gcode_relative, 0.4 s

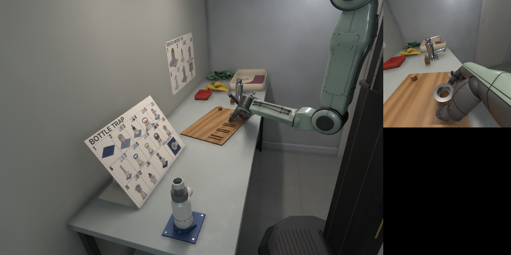R 376 -424 32, 47 -46 -75, -71 -71 0, 42, tips 20 14 149, 20 98 150, 8 52 89, -13 49 80. Base. Camera 487 779 617, 11 -88 -47, -99 -7 -10

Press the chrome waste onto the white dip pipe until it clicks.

G91 G1 X-0.9 Y0.4 Z-0.5 A0.0 B0.0 C0.0 S31.6
M100 (thumb) -0.2 6.7 0.0
M100 (index) 0.0 -7.3 0.0
